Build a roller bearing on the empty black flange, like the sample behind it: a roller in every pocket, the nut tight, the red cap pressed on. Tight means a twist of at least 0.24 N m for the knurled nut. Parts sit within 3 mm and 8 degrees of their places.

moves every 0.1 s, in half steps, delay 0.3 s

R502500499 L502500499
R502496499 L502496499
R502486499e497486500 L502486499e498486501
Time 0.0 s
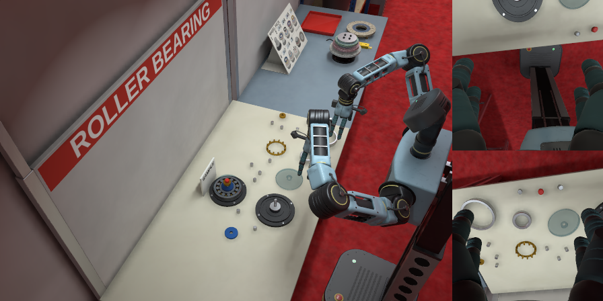C546 R605802564500600500448500414112t519434631i519566631m481566631r481434631e676740594 L563788501500600500552500586111t519566631i519434631m481434631r481566631e561746425

R502470499e498470501 L503470498e498472501
R503454498e498454501 L503454498e500456500
R503442498e499446498 L503442498e501446502
R503432498e500442497 L502432499e502442503
R502436499e499444498 L502436499e501444504
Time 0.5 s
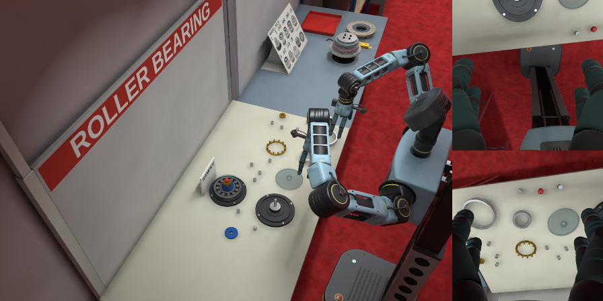C546 R605800564500600500448500414112t519434631i519566631m481566631r481434631e676738594 L563786501500600500552500586111t519566631i519434631m481434631r481566631e561744425

R502442499e497446500 L502442499e500446503
R502446499e497446500 L502446499e498448501
R502446499e497446500 L502446499e498448501
R502446499e497448500 L502448499e498448501
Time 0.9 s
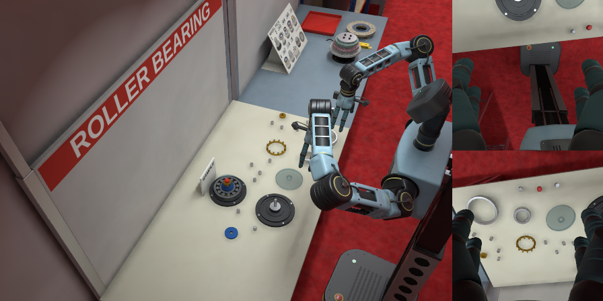C546 R605790564500600500448500415112t519434631i519566631m481566631r481434631e676729593 L563776501500600500552500586111t519566631i519434631m481434631r481566631e562735425

R502446499e497448500 L503446498e498448501
R503446498e498448501 L503446498e500448500
R503448498e498448501 L503448498e498448501
R503448498e498446501 L502446499e500446503
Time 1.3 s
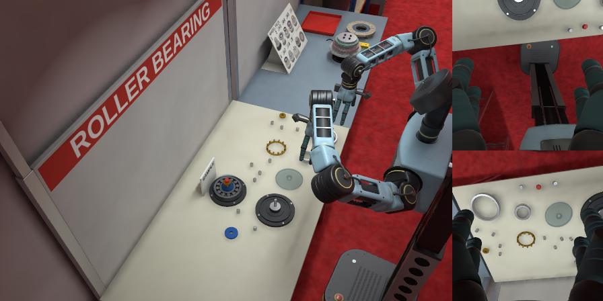C546 R605782564500600500448500414112t519434631i519566631m481566631r481434631e676720593 L563768501500600500552500586111t519566631i519434631m481434631r481566631e562726425

R502450499e497446500 L502450499e498446501
R502460499e497452502 L502460499e497452500
R502474499e497468502 L502476499e497468500
hold
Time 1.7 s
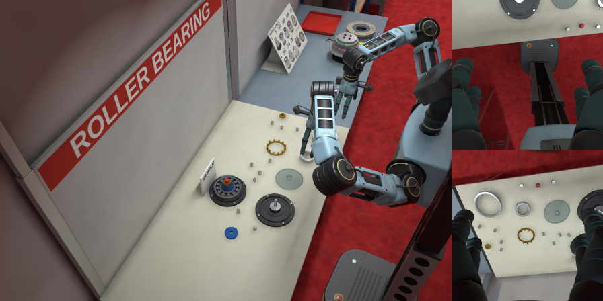C546 R605772564500600500448500414112t519434631i519566631m481566631r481434631e676711594 L563757501500600500552500586111t519566631i519434631m481434631r481566631e562717425

R502496499
hold
hold
hold
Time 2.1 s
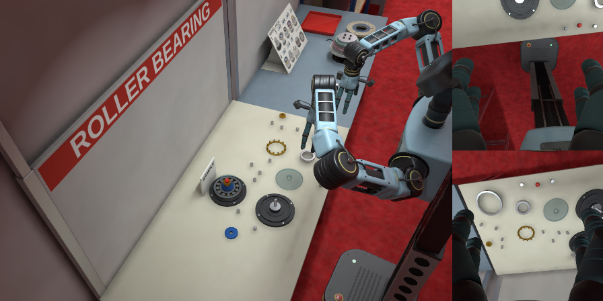C546 R605767564500600500448500414112t519434631i519566631m481566631r481434631e675704594 L563753501500600500552500586111t519566631i519434631m481434631r481566631e561711425

L504498499
L510502503504498495500
L524510515509494485500
L542520531516488472500
L565526548523480455500
L587526564530470437500
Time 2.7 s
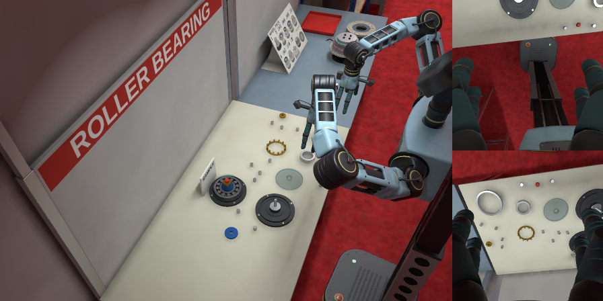C546 R605766564500600500448500414112t519434631i519566631m481566631r481434631e675704594 L564753501502600501551498586111t519566631i519434631m481434631r481566631e561711425

L605514578534458416500
L613494587532444397500e468578497
L606466595528430375500e468592494
L582438601517416355500e472602486
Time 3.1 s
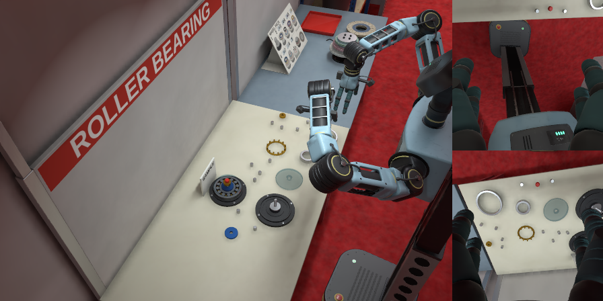C546 R605766564500600500448500414112t519434631i519566631m481566631r481434631e675704594 L576757510527595516536475590111t519566631i519434631m481434631r481566631e559715426

L539418604504404338500e478612481
L481414600488396320500e486620473
L414434591472390307500e498622464
L350480577457388296500e508622461
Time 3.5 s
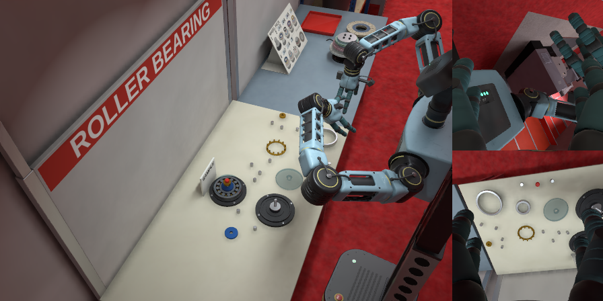C546 R605766564500600500448500414112t519434631i519566631m481566631r481434631e676704594 L594750528569554548472459587111t519566631i519434631m481434631r481566631e554728425

L302546551447388291500
L280614515443388294500
L283676470440388307500
L310718424434390326500e546588439
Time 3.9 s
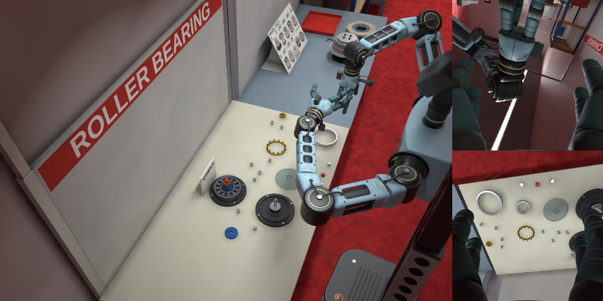C546 R605766564500600500448500414112t519434631i519566631m481566631r481434631e676704594 L583739543556498583420527554111t519566631i519434631m481434631r481566631e552747421

L354738383427396349500e549572439
L409742345418410374500e550554441
L457732316410426395500e549536442
L496714294402448419500e547520443
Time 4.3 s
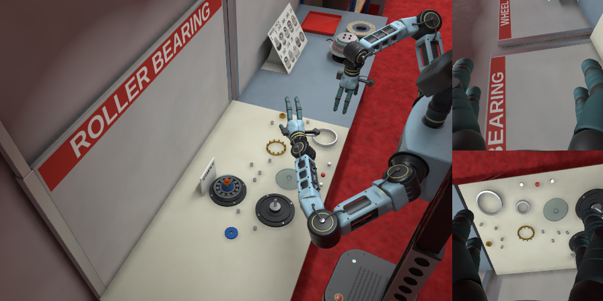C546 R605766564500600500448500414112t519434631i519566631m481566631r481434631e676704594 L541768540482511598499599488111t519566631i519434631m481434631r481566631e558763411

L518690277395470439500e544508446
L528660267395496455500e539496452
L528628271400516466500e532490460
L528592294414526470500e526486468
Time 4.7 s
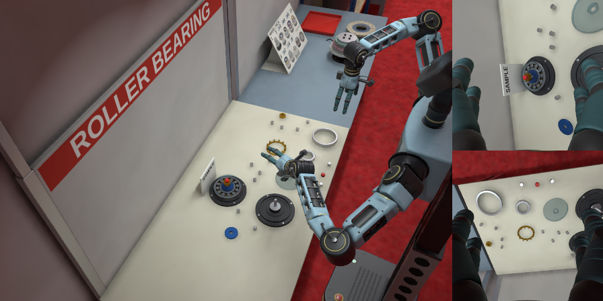C546 R605766564500600500448500414112t519434631i519566631m481566631r481434631e676704594 L533807509471570565562566457111t519566631i519434631m481434631r481566631e567770400

L526562331430530475500e517488477
L521538370449526479500e512492486
L516520412465520484500
L511508449478510491500
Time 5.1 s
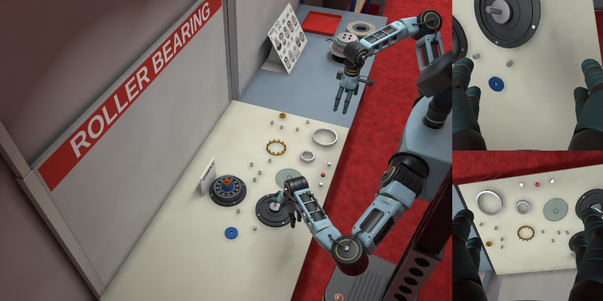C546 R605766564500600500448500414112t519434631i519566631m481566631r481434631e675704594 L537828475488596524567526430111t519566631i519434631m481434631r481566631e573767391

L507502477489504496500
hold
hold
hold
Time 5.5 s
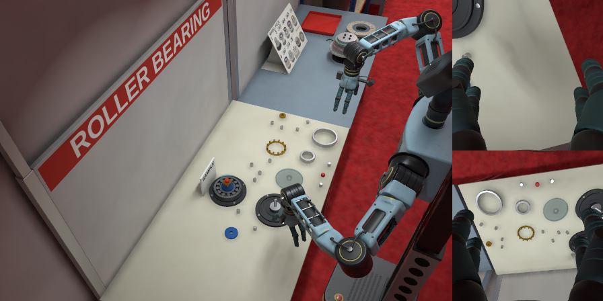C546 R605766564500600500448500414112t519434631i519566631m481566631r481434631e675704594 L540833457499600502559502419111t519566631i519434631m481434631r481566631e575765389

hold
hold
L504498499
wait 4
R502502496496498501500
R502506486487492503500e502504503
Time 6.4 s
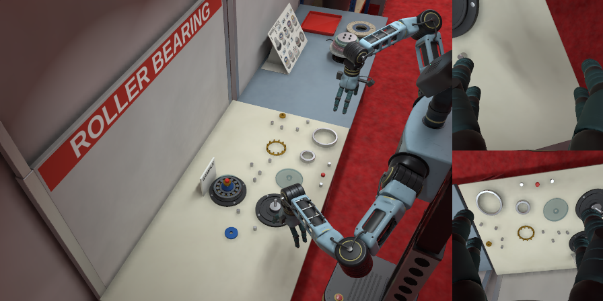C546 R605766564500600500448500414112t519434631i519566631m481566631r481434631e675704594 L540833456500600500558500419111t519566631i519434631m481434631r481566631e575765389

R500512470475486507500e508510507
R495516454460478513500e514514512
R487514437444474523500e518522517
R477506424431472535500e524530522
R462492421424474549500e530538525
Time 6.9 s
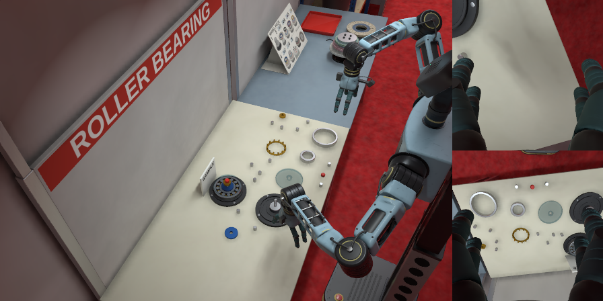C546 R605767562499600493451494413112t519434631i519566631m481566631r481434631e676705594 L540833456500600500558500419111t519566631i519434631m481434631r481566631e575765389

R446476430419484565500e535546526
R428460452423500580500e542552528
R413450491431522591500e546558527
R402454543448546593500e551564527
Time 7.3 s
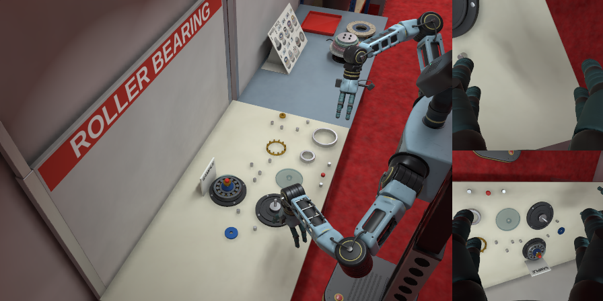C546 R600769549487590458470456415112t519434631i519566631m481566631r481434631e680709597 L540833456500600500558500419111t519566631i519434631m481434631r481566631e575765389

R404478602468572583500e555570523
R421520654490594563500e557576519
R458578691512606531500e558576513
R510644699530608492500e560580509
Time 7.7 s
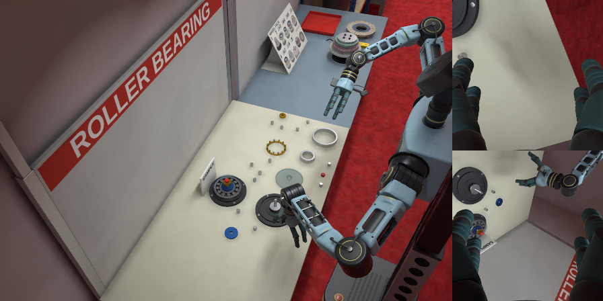C546 R585761544448550430498418443112t519434631i519566631m481566631r481434631e686717602 L540833456500600500558500419111t519566631i519434631m481434631r481566631e575765389

R570702683540596454500e560582502
R629732651539580420500e562586495
R667720622526568406500e569598485
R685690590511558406500e572604472
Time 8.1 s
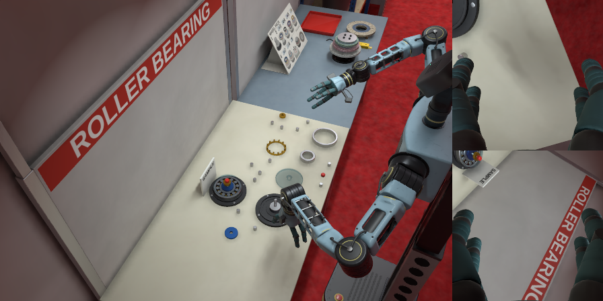C546 R574766568411529464494416446112t519434631i519566631m481566631r481434631e696730604 L540833456500600500558500419111t519566631i519434631m481434631r481566631e575765389

R690662551498548408500e568606463
R686638509489534413500e554602456
R672616471481522419500e543590454
R653592446474510427500e531578456
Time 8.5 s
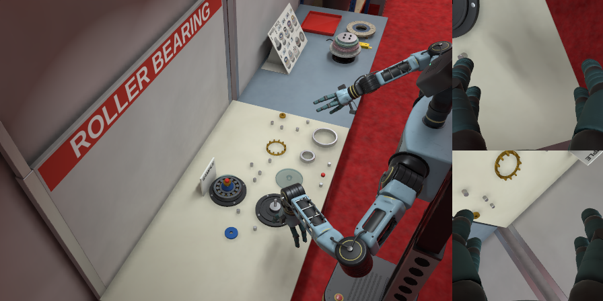C546 R597806598430569517434445449112t519434631i519566631m481566631r481434631e709747602 L540833456500600500558500419111t519566631i519434631m481434631r481566631e575765389

R630570436471502436500e522566460
R606550434473496448500e513556465
R580532441475494458500e508548471
R557520453482494471500e504534479
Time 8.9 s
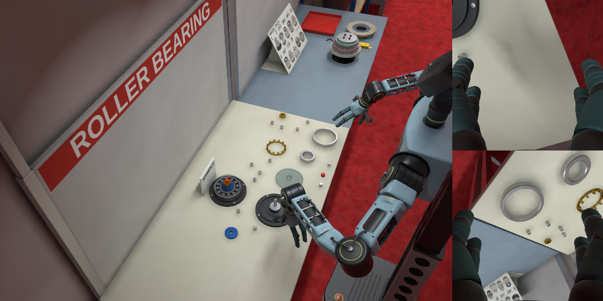C546 R627828597471594517409479465112t519434631i519566631m481566631r481434631e718765593 L540833456500600500558500419111t519566631i519434631m481434631r481566631e575765389

R535510470488496481500e500520490
hold
hold
hold
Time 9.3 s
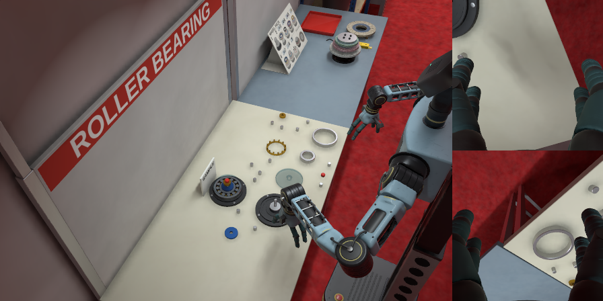C546 R642835586496600503407497464112t519434631i519566631m481566631r481434631e721773587 L540833456500600500558500419111t519566631i519434631m481434631r481566631e575765389

hold
hold
hold
R504498499
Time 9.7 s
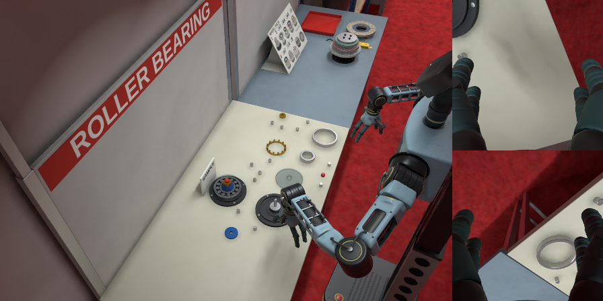C546 R645836585500600500407500463112t519434631i519566631m481566631r481434631e721774587 L540833456500600500558500419111t519566631i519434631m481434631r481566631e575765389

hold
hold
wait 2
E509501
E522503
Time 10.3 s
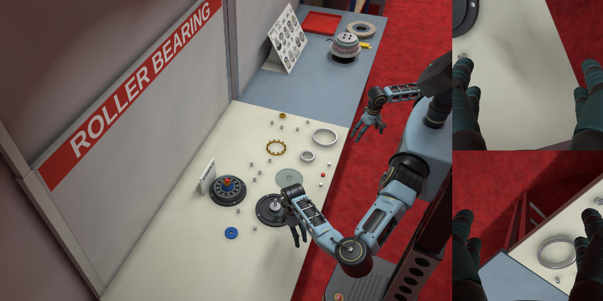C546 R645835585500600500407500463112t519434631i519566631m481566631r481434631e721774587 L540833456500600500558500419111t519566631i519434631m481434631r481566631e575765389

E529504
E522503
hold
hold
hold
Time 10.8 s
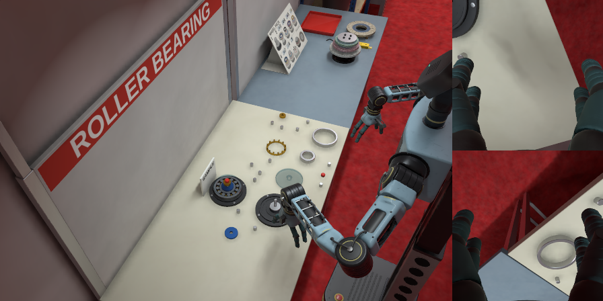C546 R645836585500600500407500463112t519434631i519566631m481566631r481434631e721774587 L540833456500600500558500419111t519566631i519434631m481434631r481566631e575765389

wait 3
B501500500
B507503503
R502500499 B518508508
B530514512
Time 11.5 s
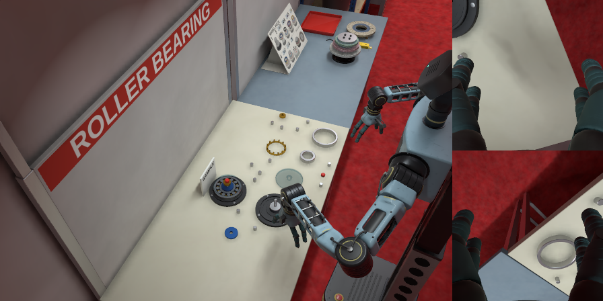C546 R645836585500600500407500463112t519434631i519566631m481566631r481434631e721774587 L540833456500600500558500419111t519566631i519434631m481434631r481566631e575765389

B540519516
B547522519
B551524521
B552525522
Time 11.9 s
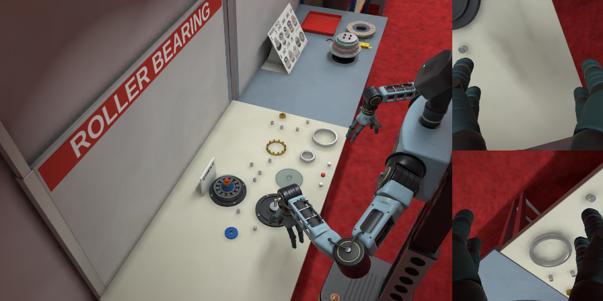C546 R637835585499600500408499461112t519434631i519566631m481566631r481434631e711774589 L535832454499600500560501420111t519566631i519434631m481434631r481566631e569765388

B550523521
B544520518
B536517515
B527513511
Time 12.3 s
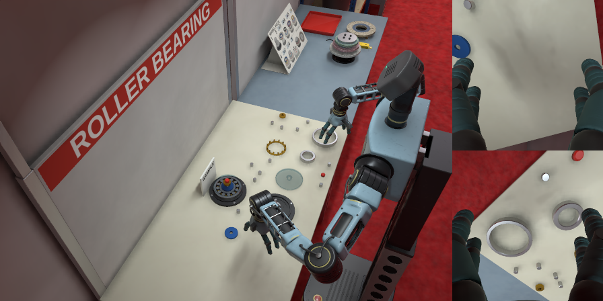C546 R608836586500600500410500456112t519434631i519566631m481566631r481434631e680774594 L513833450500600500564500423111t519566631i519434631m481434631r481566631e551765384

B516507506
hold
hold
hold
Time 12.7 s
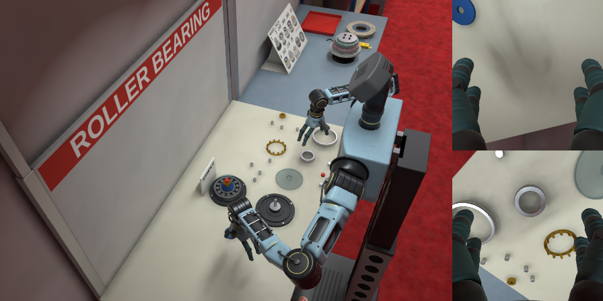C546 R581836584500600500413500451112t519434631i519566631m481566631r481434631e657774596 L494833443500600500569500427111t519566631i519434631m481434631r481566631e538764381

hold
hold
hold
hold
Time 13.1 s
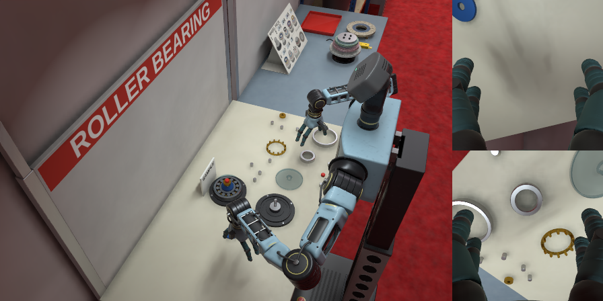C546 R581835584500600500413500451112t519434631i519566631m481566631r481434631e656774596 L494833443500600500569500427111t519566631i519434631m481434631r481566631e537764381

hold
hold
hold
hold
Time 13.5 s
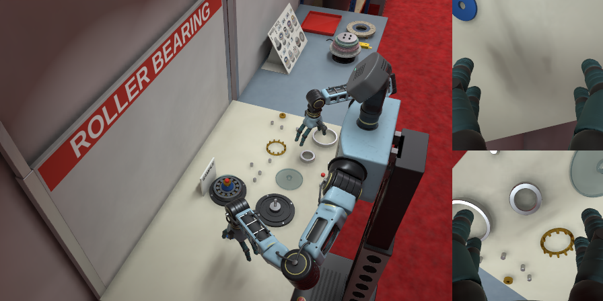C546 R580836584500600500413500451112t519434631i519566631m481566631r481434631e655774596 L493833443500600500569500427111t519566631i519434631m481434631r481566631e536765381

hold
R501514502t500511500i500489500m500489500r500511500
R502532504t500505502i500493503m500493503r500507503
R502554505t500516504i500474505m500474505r500526505
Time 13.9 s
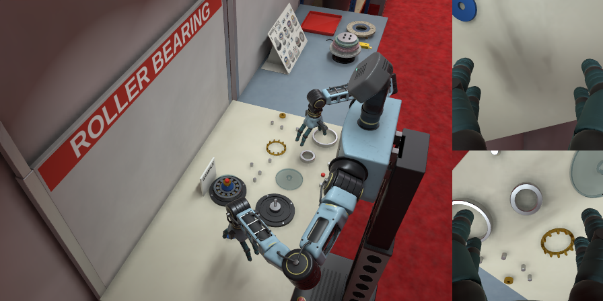C546 R580836584500600500413500451112t519434631i519566631m481566631r481434631e655774596 L493833443500600500569500427111t519566631i519434631m481434631r481566631e536765381

R501572508t500503499i500498499m500498499r500502499
R501584508t500499498i500503497m500503497r500497497
R501590506t500496497i500508496m500508496r500492496
R502588504t500499499i500502499m500502499r500498499
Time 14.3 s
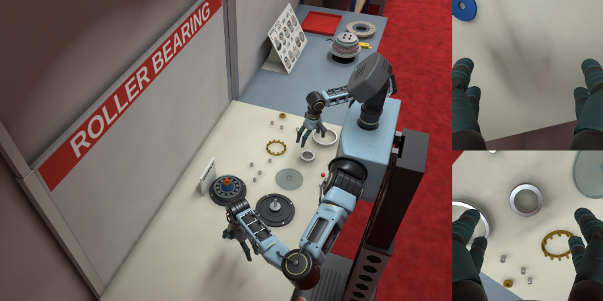C546 R580839585500600500413500451102t519441632i519559633m481559633r481441633e655775596 L493833443500600500569500427111t519566631i519434631m481434631r481566631e537765381

R501578502t500517502i500476502m500476502r500524502
R502564499t500502500i500498500m500498500r500502500
R502548499t500510501i500484501m500484501r500516501
R502530499t500493499i500510498m500510498r500490498
